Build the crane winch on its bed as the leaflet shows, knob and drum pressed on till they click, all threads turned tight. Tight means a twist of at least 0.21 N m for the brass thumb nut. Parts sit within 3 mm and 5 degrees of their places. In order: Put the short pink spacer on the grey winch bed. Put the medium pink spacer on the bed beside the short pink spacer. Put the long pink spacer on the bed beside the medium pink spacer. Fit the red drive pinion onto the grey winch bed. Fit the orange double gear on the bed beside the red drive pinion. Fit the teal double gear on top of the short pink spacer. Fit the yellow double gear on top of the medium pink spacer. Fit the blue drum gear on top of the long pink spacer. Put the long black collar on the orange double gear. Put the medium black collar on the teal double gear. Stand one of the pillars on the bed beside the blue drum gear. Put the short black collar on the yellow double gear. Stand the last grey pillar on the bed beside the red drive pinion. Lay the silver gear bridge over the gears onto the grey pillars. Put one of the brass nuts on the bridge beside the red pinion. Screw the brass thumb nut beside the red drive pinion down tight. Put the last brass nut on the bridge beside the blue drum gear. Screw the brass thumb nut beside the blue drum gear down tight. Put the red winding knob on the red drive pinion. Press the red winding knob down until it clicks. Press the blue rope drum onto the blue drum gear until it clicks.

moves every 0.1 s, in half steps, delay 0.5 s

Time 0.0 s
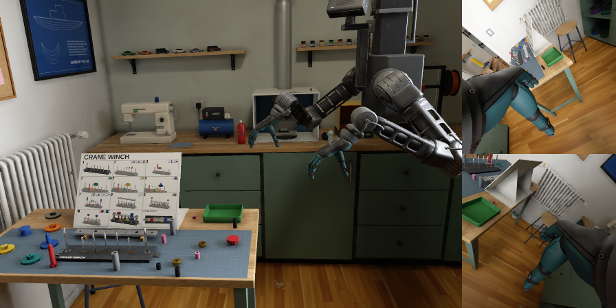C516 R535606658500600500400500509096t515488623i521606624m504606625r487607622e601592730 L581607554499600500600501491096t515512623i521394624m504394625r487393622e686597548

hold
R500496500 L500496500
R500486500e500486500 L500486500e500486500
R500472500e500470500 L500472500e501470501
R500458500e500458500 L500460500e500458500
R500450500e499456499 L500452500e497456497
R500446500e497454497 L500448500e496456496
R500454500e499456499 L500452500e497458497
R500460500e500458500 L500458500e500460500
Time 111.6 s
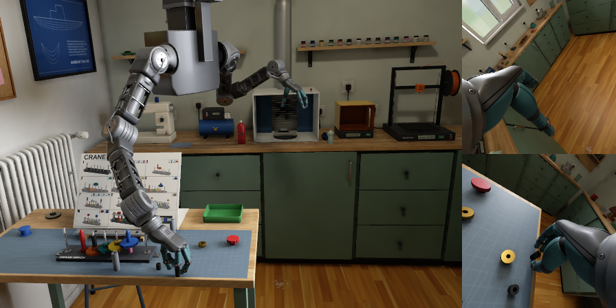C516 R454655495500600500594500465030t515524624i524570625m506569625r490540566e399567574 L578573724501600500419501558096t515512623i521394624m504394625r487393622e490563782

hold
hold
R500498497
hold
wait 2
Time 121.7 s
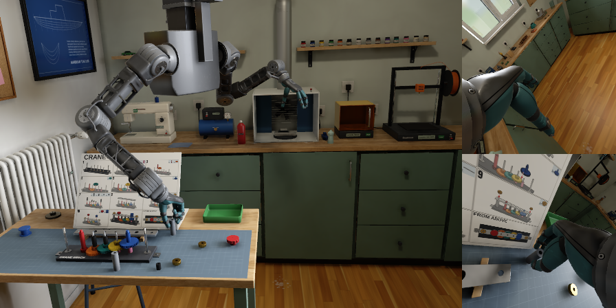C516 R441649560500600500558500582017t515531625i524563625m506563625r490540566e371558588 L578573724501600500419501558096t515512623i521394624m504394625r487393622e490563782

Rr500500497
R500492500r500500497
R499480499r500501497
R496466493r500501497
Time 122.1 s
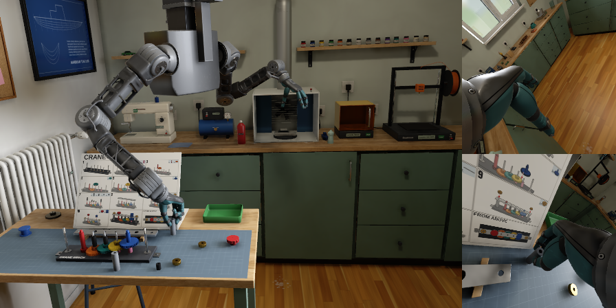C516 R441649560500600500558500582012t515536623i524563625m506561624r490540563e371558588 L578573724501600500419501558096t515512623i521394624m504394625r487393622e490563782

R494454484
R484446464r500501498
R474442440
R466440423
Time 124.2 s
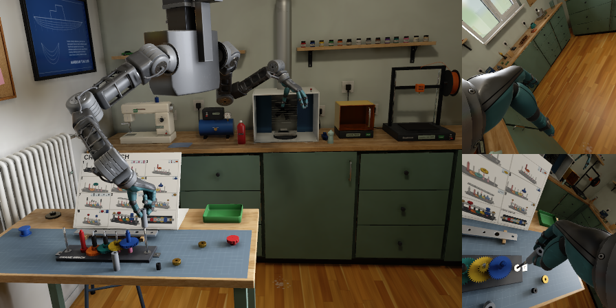C516 R425622525500600500558500581012t515535623i524563625m507561624r490542556e371544573 L578573724501600500419501558096t515512623i521394624m504394625r487393622e490563782

R499514501
R500512500
hold
R500502500
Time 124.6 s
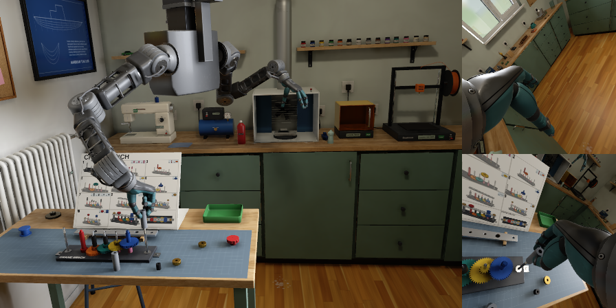C516 R424623524499600507558495581012t515535623i524563625m507561624r490542556e375545570 L579573724501600500419501558096t515512623i521394624m504394625r487393622e490563782

hold
hold
R500522500
R500546500
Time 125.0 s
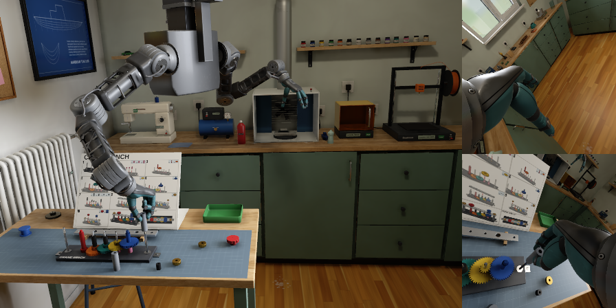C516 R424626524499600507558495581012t515535623i524563625m507561624r490542556e376546570 L578573724501600500419501558096t515512623i521394624m504394625r487393622e490563782

R501558501
R500556500
R500556500
R499554499499500501500
R500540500
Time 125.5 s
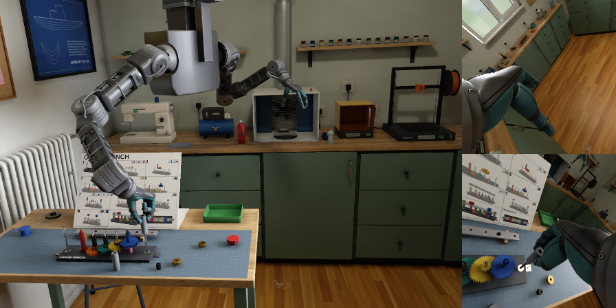C516 R424632524499600508558494581012t515535623i524563625m507561624r490542556e378548570 L578573724501600500419501558096t515512623i521394624m504394625r487393622e490563782

R500522500
hold
R499502499t502513496i499492497m499495499r500501499
hold
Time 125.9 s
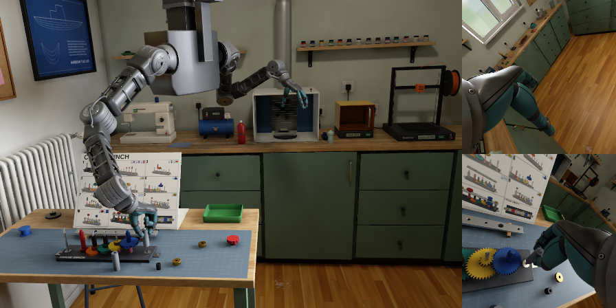C516 R424644524499600507558495581012t515535623i524563625m507561624r490542556e385554570 L578573724501600500419501558096t515512623i521394624m504394625r487393622e490563782

R500500500
Rt502510497i499494498m500497499
R500498500t500503499i500498500m500499500
R500496500t500499500i500501500m500501500
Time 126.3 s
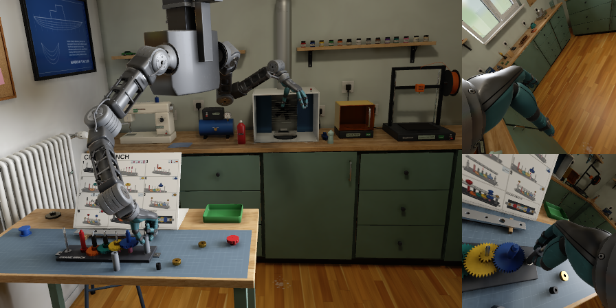C516 R424646524499600507558495581012t515535623i524563625m506561624r490543556e386556570 L578573724501600500419501558096t515512623i521394624m504394625r487393622e490563782

R500494500t500497500i500503500m500503500
R500492500500502500500t500495500i500505500m500505500
R500480500500512500500t500489500i500509500m500510500r500498504
R500466500500522500500i500506500r500497506
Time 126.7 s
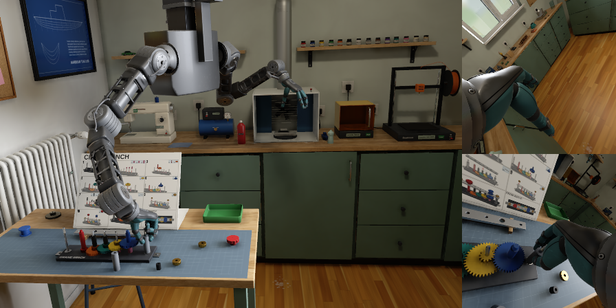C516 R424646524499600507558495581012t516535623i524563625m506561625r490543556e386556570 L578573724501600500419501558096t515512623i521394624m504394625r487393622e490563782

R499448501497530500500r500497507e445468517
R501436499497534500500r500499506e439462522
R509434486497536500500t500498501r500500504e454468520
R521444473499538499500e474482513
